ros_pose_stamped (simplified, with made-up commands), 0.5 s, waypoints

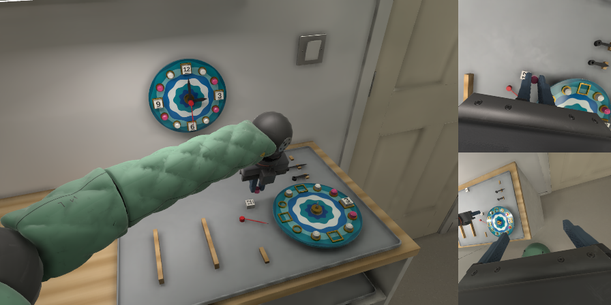R 596 -507 351, 36 10 -93, -17 -97 -17, 110. L 822 -89 69, 29 -6 -95, -22 -98 -1, 14. Camera 329 244 583, 73 -38 -57, -47 -88 -2
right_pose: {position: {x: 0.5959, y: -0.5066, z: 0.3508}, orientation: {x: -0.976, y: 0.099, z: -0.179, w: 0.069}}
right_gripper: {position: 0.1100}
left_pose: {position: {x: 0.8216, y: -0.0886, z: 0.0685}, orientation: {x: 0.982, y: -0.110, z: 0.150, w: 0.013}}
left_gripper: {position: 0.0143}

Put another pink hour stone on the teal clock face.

right_pose: {position: {x: 0.5957, y: -0.5064, z: 0.3511}, orientation: {x: -0.976, y: 0.099, z: -0.180, w: 0.070}}
left_pose: {position: {x: 0.7634, y: -0.1309, z: 0.0601}, orientation: {x: 0.984, y: -0.099, z: 0.149, w: 0.013}}
left_gripper: {position: 0.0005}
